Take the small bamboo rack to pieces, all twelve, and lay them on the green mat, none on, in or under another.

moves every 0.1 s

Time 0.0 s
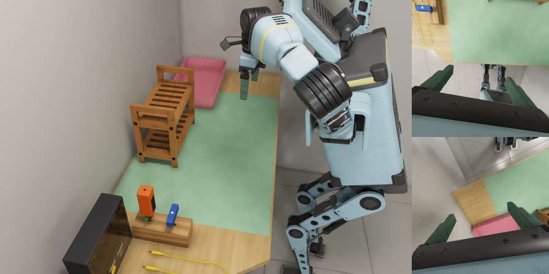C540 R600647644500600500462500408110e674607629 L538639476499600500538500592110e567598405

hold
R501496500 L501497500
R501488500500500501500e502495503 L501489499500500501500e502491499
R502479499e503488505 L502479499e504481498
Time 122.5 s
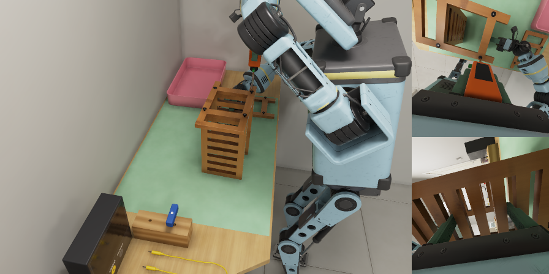C540 R530708524474500403500600500102e604675613 L546633522501600500519500598042e538579446

L497493501
L496488501
L491486503
L475490508
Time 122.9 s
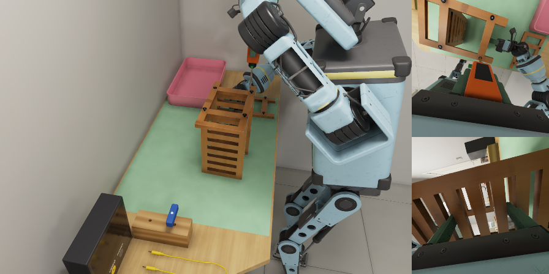C540 R530708524474500403500600500102e604675613 L544629523500600500519500598042e539579447

L459497513e494512513
L449501515e494514518
L448500515500501500500
L452499514
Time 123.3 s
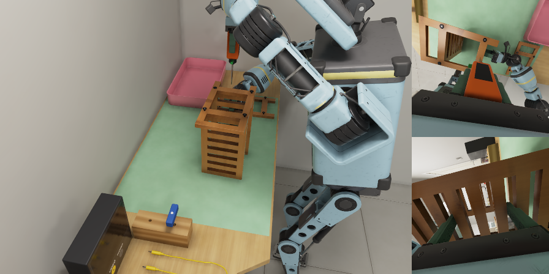C540 R530708524474500403500600500102e604675613 L524628528501600500520500598042e536585454

L458504513
L474509508
L489512503
L498508500
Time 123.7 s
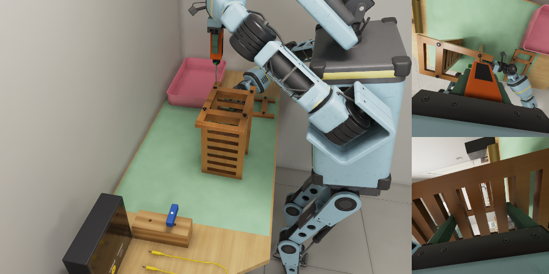C540 R530708524474500403500600500102e604675613 L512632532501600499520501598042e535591460

hold
hold
hold
L500501500
L499504498
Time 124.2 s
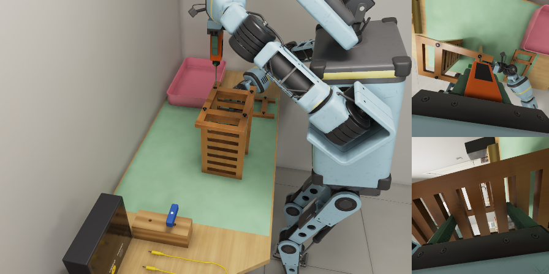C540 R530708524474500403500600500102e604675613 L512633532500600499520500598042e534591460

L499506498
L500506499
L500506500
L501505500
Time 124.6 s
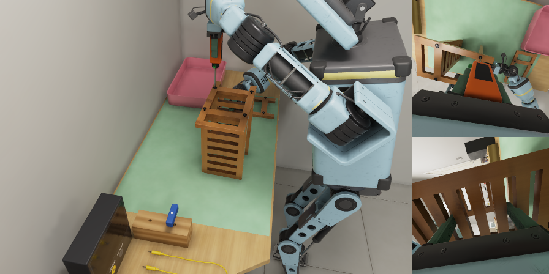C540 R530708524474500403500600500102e604675613 L511635531500600499520501598042e533592459

L500505500
hold
hold
hold
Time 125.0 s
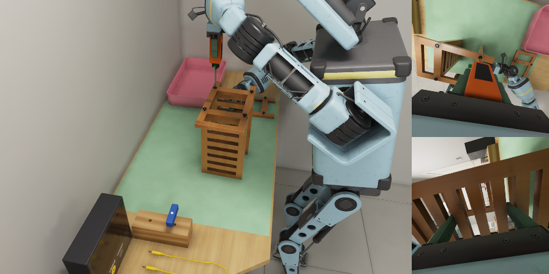C540 R530708524474500403500600500102e604675613 L511636531500600500520500598042e533592459

hold
hold
hold
hold
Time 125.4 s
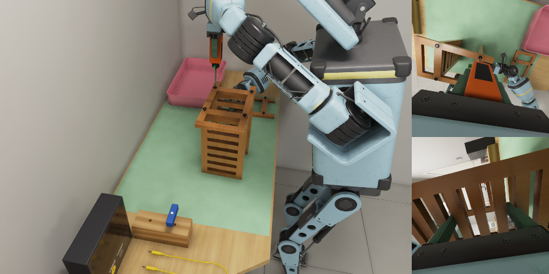C540 R530708524474500403500600500102e604675613 L511635531500600500520500598042e533592459

L501505501
hold
hold
L500505500
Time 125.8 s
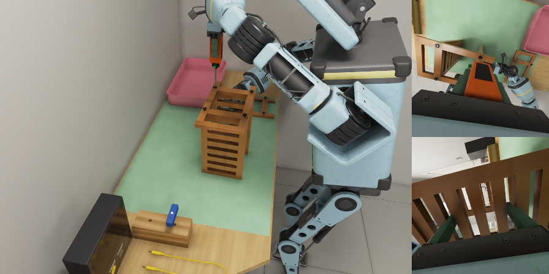C540 R530708524474500403500600500102e604675613 L511635531500600500520501598042e533592459

hold
hold
hold
hold
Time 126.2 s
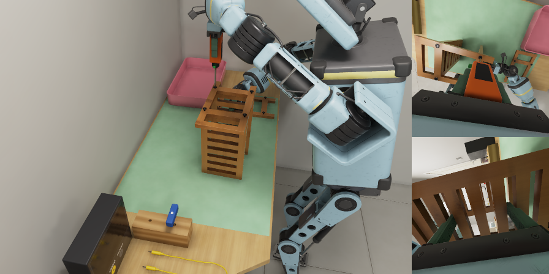C540 R530708524474500403500600500102e604675613 L511635531500600500520500598042e533592459

hold
L500505501
hold
hold
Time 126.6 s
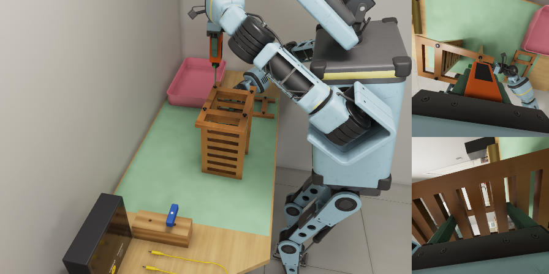C540 R530708524474500403500600500102e604675613 L511635531500600499520501598042e534592459

L501506500
hold
hold
L500506501
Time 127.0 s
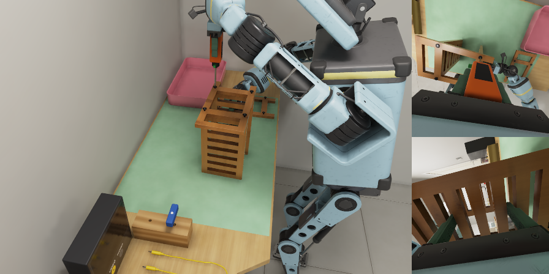C540 R530708524474500403500600500102e604675613 L511634531500600500520500598042e534591459

L500506501
hold
hold
L500506500
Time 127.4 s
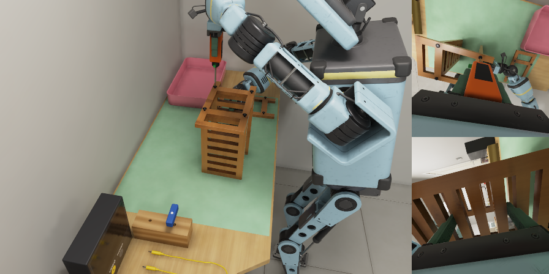C540 R530708524474500403500600500102e604675613 L511634531500600500520500598042e534591459

hold
L500506501
hold
hold
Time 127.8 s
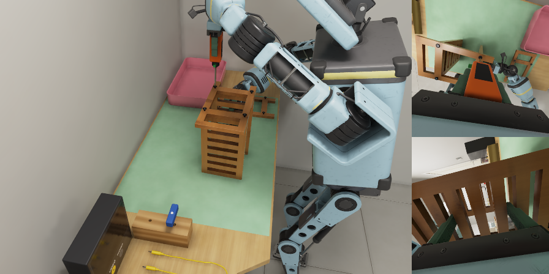C540 R530708524474500403500600500102e604675613 L511634531500600500520500598042e534591459

hold
L500506500
hold
L500506501
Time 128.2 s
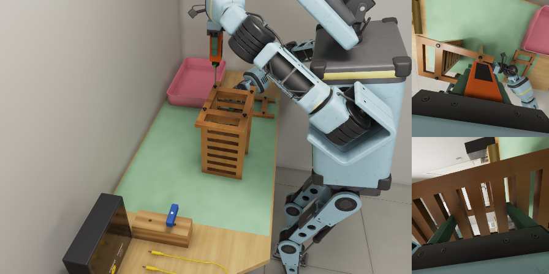C540 R530708524474500403500600500102e604675613 L511634531500600500520500598042e534591459

hold
hold
hold
hold
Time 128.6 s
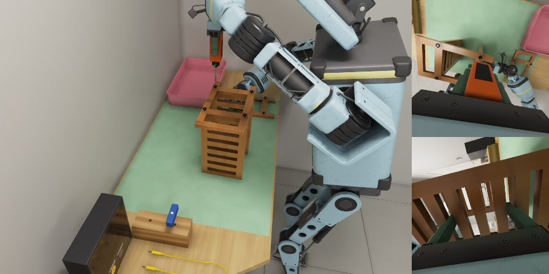C540 R530708524474500403500600500102e604675613 L511634531500600500520500598042e534591459

hold
L500506500
hold
hold
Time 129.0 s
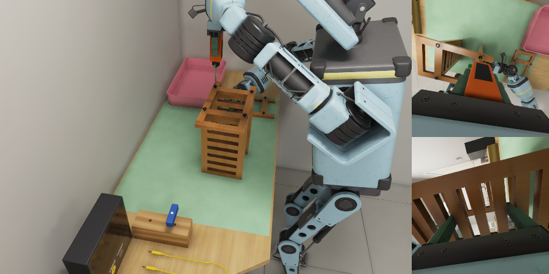C540 R530708524474500403500600500102e604675613 L512634531500600500520500598042e534591459

hold
hold
hold
hold
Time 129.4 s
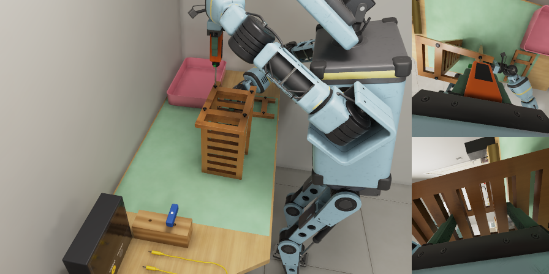C540 R530708524474500403500600500102e604675613 L511634531500600500520500598042e534591459

hold
hold
hold
hold
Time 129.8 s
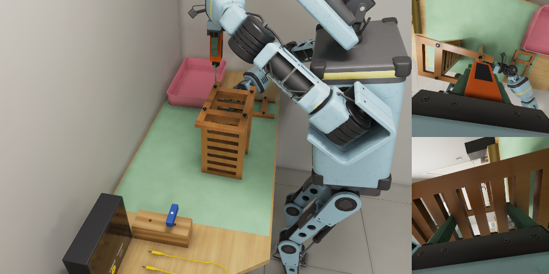C540 R530708524474500403500600500102e604675613 L512634531500600500520500598042e534591459

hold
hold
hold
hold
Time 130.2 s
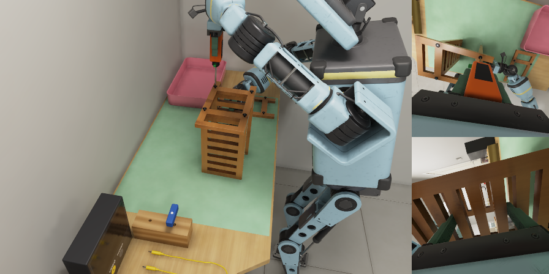C540 R530708524474500403500600500102e604675613 L511634531500600500520500598042e534591459

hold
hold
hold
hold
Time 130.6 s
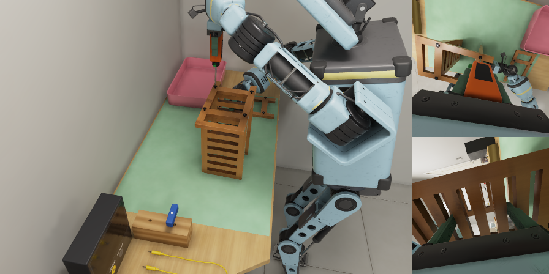C540 R530708524474500403500600500102e604675613 L511634531500600500520500598042e534591459

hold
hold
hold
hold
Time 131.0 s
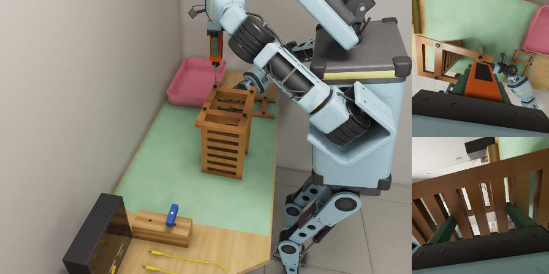C540 R530708524474500403500600500102e604675613 L511634531500600500520500598042e534591459

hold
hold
L502503500
L503500500
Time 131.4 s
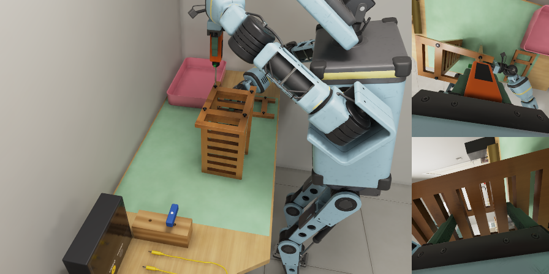C540 R530708524474500403500600500102e604675613 L512634531500600500520500598042e534591459

L503497499
L503493499
L502487496
L500485491
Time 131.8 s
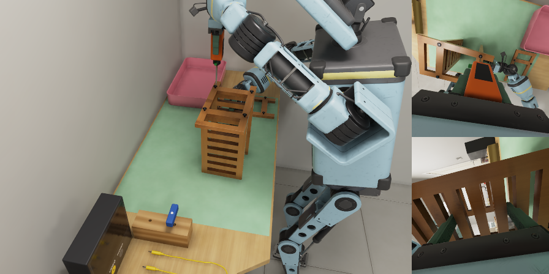C540 R530708524474500403500600500102e604675613 L512631530500600499520500598042e534590458

L494489474
L490495456
L487497446
L487497445e491495447
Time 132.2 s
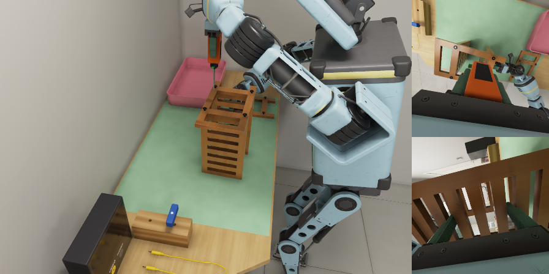C540 R530708524474500403500600500102e604675613 L509628514500600500520500598042e530588442

L488497446e495496449
L488497446e497499451
L488497446e499502452
L488497446e501504454
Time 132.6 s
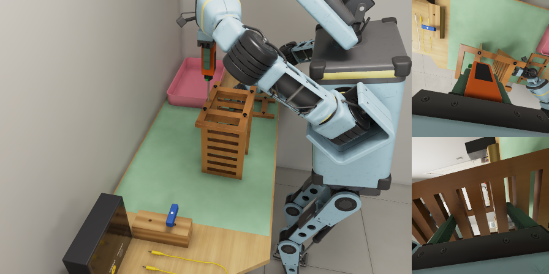C540 R530708524474500403500600500102e604675613 L504627491500600500520500598042e529587420

L488498446e503507455
L487498446e505508457
L486499446e506511458
L485501447e507512461
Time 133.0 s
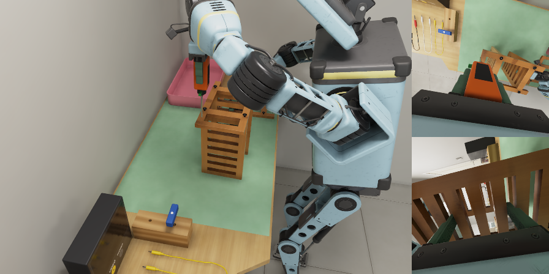C540 R530708524474500403500600500102e604675613 L499627470500600500520500598042e531591400

L482507450e506514466
L479513453e505516470
L474522459e502519476
L471527464e500520482
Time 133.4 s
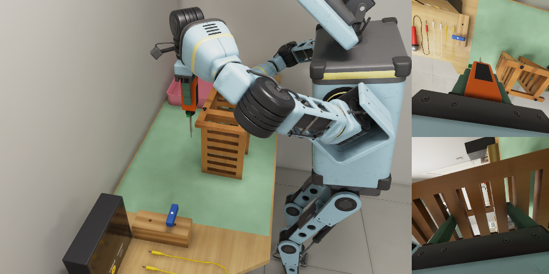C540 R530708524474500403500600500102e604675613 L490633446500600500520500598042e533598387

L469532469e498519487
L468534472500501500500e497518491
L468536474e495518495
L468536475e494516498
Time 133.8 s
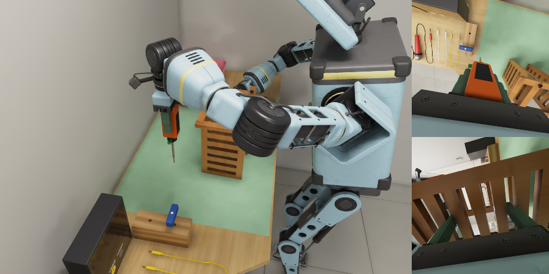C540 R530708524474500403500600500102e604675613 L476648433501600499521500598042e532606383

L468536475
L468536476
L468536476
L470538478
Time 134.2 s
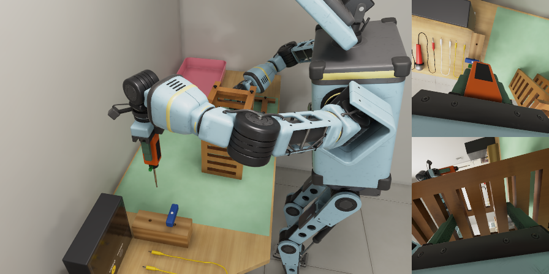C540 R530708524474500403500600500102e604675613 L463665422501600499520501598042e528614383

L477543484
L486548490501500500500
L493547496
L498541499e497514501
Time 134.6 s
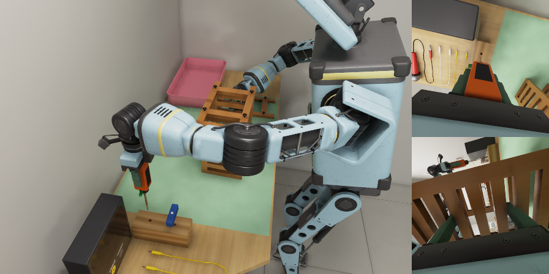C540 R530708524474500403500600500102e604675613 L456685416501600499520500598042e525623385

L500530501e499509501
L501520501e499507501
L501510501
hold
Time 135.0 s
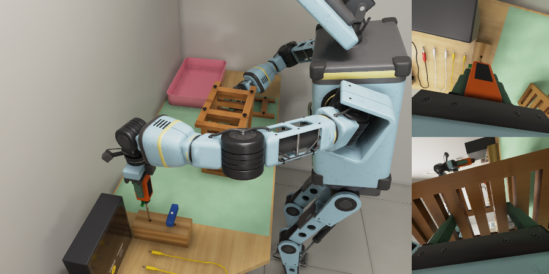C540 R530708524474500403500600500102e604675613 L456694416500600499520501598042e524626386

hold
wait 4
L500498500
hold
hold
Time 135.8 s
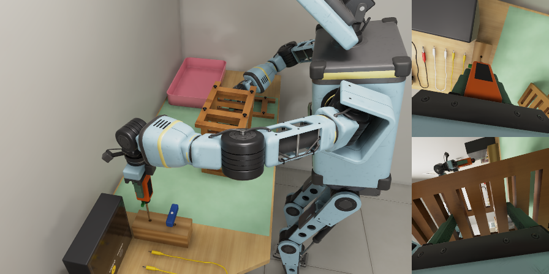C540 R530708524474500403500600500102e604675613 L456695416500600499520500598042e524626385

L500499501
hold
L500502501
L501506501
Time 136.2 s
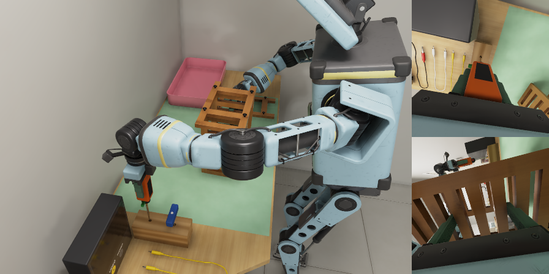C540 R530708524474500403500600500102e604675613 L456695416500600499520500598042e524626386

L501510501
L501512501
L500514501
L500516500
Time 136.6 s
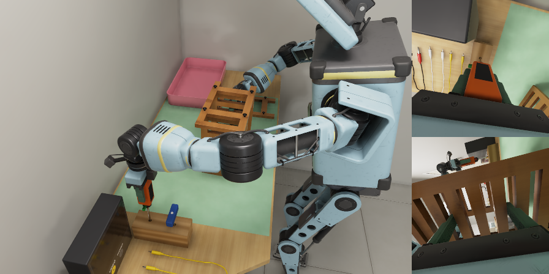C540 R530708524474500403500600500102e604675613 L456701417501600499520501598042e524629386

L500517500
L500516500
L500516500
L500516500
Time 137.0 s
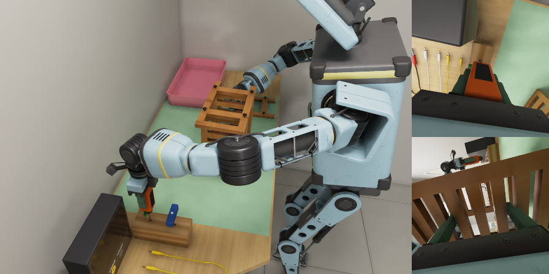C540 R530708524474500403500600500102e604675613 L456709417501600499520501598042e523632387

L500514500
L500511500
L500506500
hold
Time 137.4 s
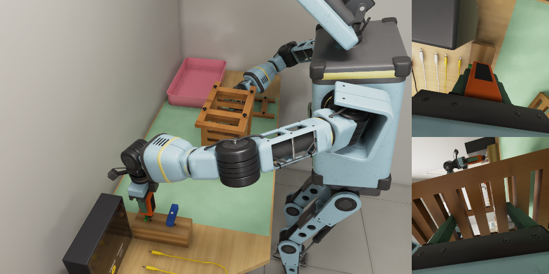C540 R530708524474500403500600500102e604675613 L456714417501600499520501598042e522635388

hold
L500500501500500500526
hold
hold
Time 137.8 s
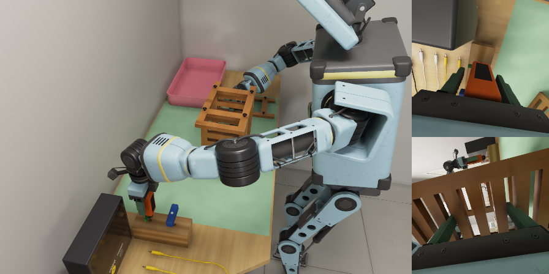C540 R530708524474500403500600500102e604675613 L456713417501600499520501598068e522635388

hold
L501499499
L500492499
L500481500
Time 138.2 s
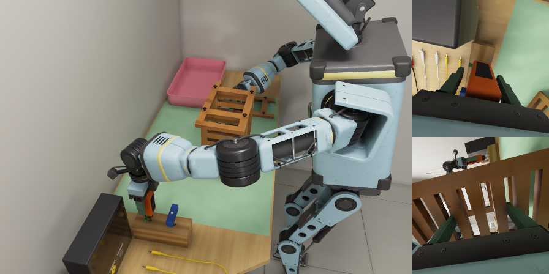C540 R530708524474500403500600500102e604675613 L456711417501600499520501598068e523634388

L500466500e503482495
L500454500e504477495
L500447500500499500500
L500446501500496500500
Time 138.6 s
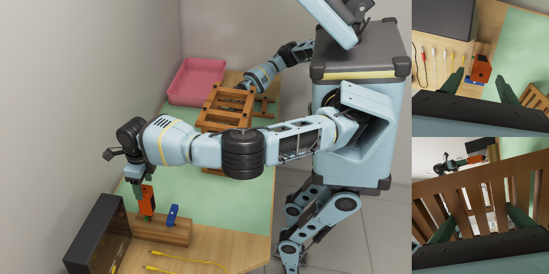C540 R530708524474500403500600500102e604675613 L456691417500600500519500598068e524626386

L502451502499488500500
L506457507499479500487
L514472515500474500500
L521486522500471500500
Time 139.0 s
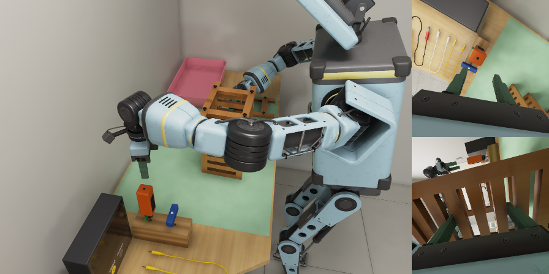C540 R530708524474500403500600500102e604675613 L460676422500600499488501599055e526619385

L524493525500470500500e505490496
L524493526500469500500e505488498
L524493526500469500500
L525493526500470500500
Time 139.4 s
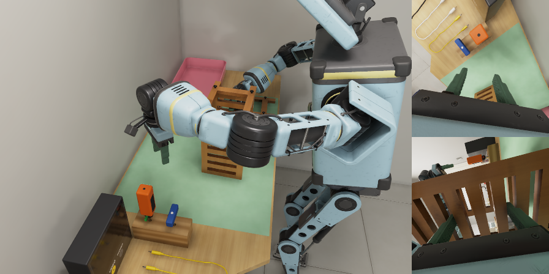C540 R530708524474500403500600500102e604675613 L471673433500600499445501584055e528614384

L525493526500469500500
L524492526500469500500
L524493526500469500500
L524493525500470500500e500488507
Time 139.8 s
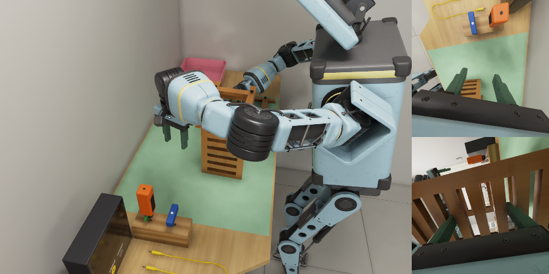C540 R530708524474500403500600500102e604675613 L481670445500600500414501551055e528611385

L524493525500470501500e500486509
L523493525500469501500e500487509
L523493525500469500500
L523494524500469500500
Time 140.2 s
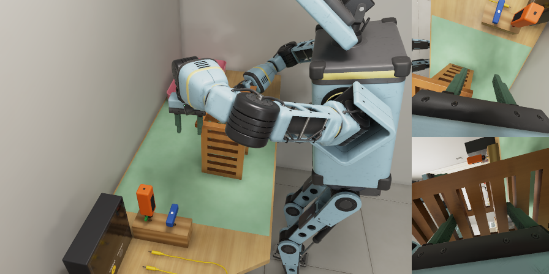C540 R530708524474500403500600500102e604675613 L491667456500600500400500508055e528605389

L523493524500469500500
L522493523500470500500
L522494523500470500500e501484515
L521494523500469501500
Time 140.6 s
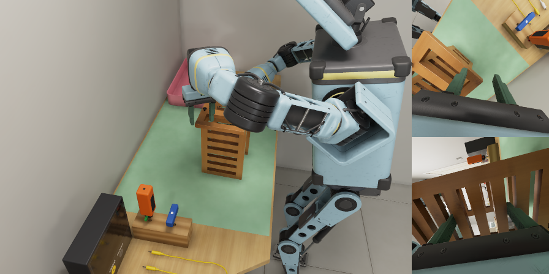C540 R530708524474500403500600500102e604675613 L500664467500600500407500463055e528600395

L521493524500469501500
L522494524500469500500
L522494523500469500500
L522494522500470501500e505481520
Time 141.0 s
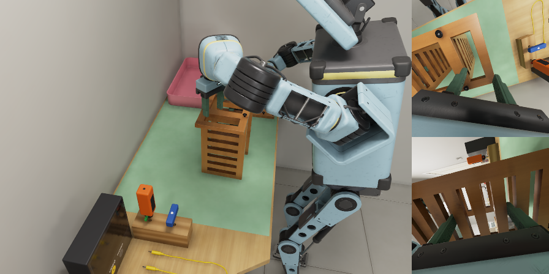C540 R530708524474500403500600500102e604675613 L510661477500600500433500426055e528593403

L521493523500470501500
L521494523500470500500
L518499520500473500500
L514504515500479501500
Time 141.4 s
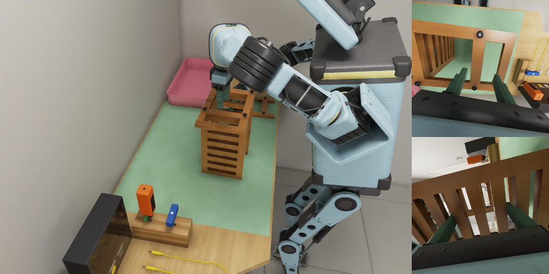C540 R530708524474500403500600500102e604675613 L518659487500600499468499405055e531586413

L508511508501488500500
L503515503
L500511500
L500504500500500500500
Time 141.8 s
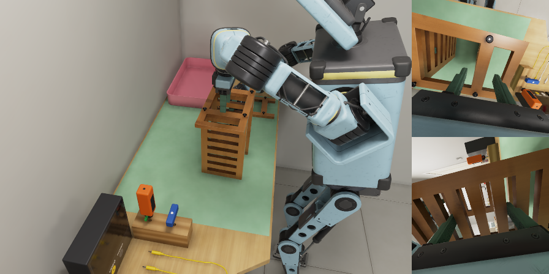C540 R530708524474500403500600500102e604675613 L519664488500600500475500403055e530586416

hold
hold
L500505499
L499511499
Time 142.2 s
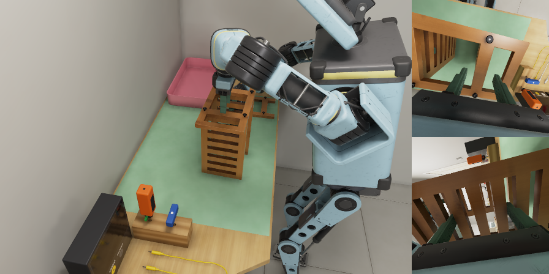C540 R530708524474500403500600500102e604675613 L519665488500600500475500403055e530587416

L499518498
L499520499e496505505
L499518499
L499512500
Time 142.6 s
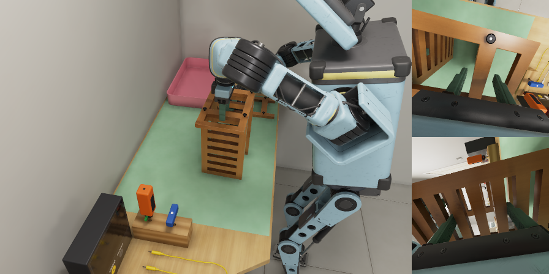C540 R530708524474500403500600500102e604675613 L519673488500600500475500403055e528589417

L500506500
hold
hold
L500500499500500500460
L500500499500500500460
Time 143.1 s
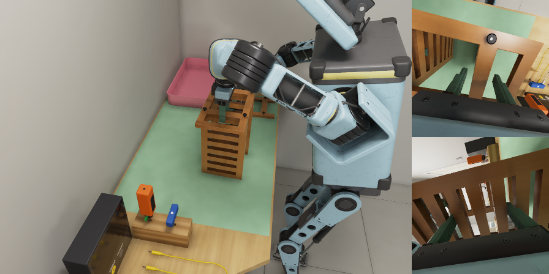C540 R530708524474500403500600500102e604675613 L519674488500600500475500403050e527589417

L500500500500500500461
hold
hold
hold
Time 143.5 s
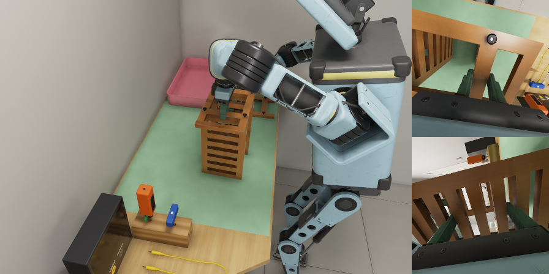C540 R530708524474500403500600500102e604675613 L519674488500600500475500403030e527589417

hold
hold
hold
L500498500
L500495500
